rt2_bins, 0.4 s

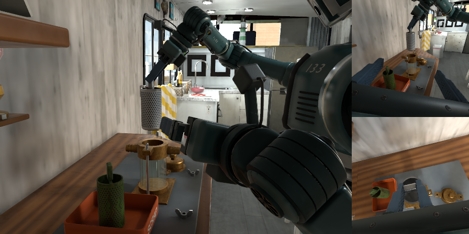R 531 -86 1272, 64 6 -77, 11 -99 1, 25. L 323 258 1208, 52 -85 -7, -83 -49 -26, 110. Base. Camera 258 666 1316, 25 -95 -20, -97 -25 0

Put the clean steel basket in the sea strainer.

0 125 135 104 128 128 128 255 128 128 128 128 128 128 0 128 128 128
